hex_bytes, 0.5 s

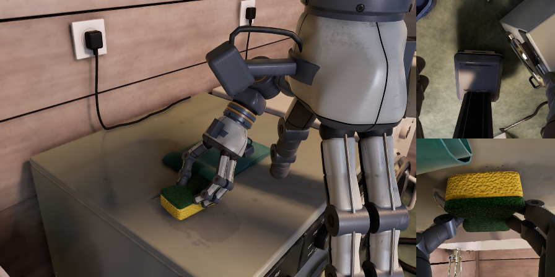R -15 398 564, -51 76 -40, 62 0 -79, 46, tips 0 -32 146, 12 32 147, -12 30 147. L 83 176 219, 0 100 0, -14 0 99, 126, tips 0 75 145, 12 -74 147, -12 -74 147. Camera 427, 1 46 89, 100 -3 0

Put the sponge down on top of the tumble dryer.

7B16B684B800800800C098008008008008008008008008008007FF800800800800000800800800800800800800800800
